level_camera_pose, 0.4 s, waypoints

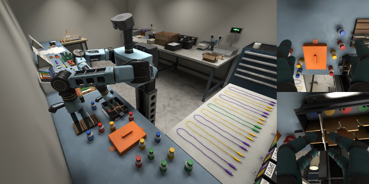R -220 651 764, 26 95 15, -52 1 86, 20, tips 19 -18 130, 19 18 131, -19 18 131, -19 -17 131. L -303 463 434, 0 100 0, -62 0 79, 112, tips 19 66 131, 19 -66 131, -19 -66 131, -19 66 131. Base. Camera 768, -2 57 82, 100 3 0
R445663441526595515448501586020t500500500i500500500m500500500r500500500 L424616359500600500438500579112t500500500i500500500m500500500r500500500 B500500500

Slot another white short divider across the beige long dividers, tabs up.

R426659436530595499506500600020t500499500m500501500
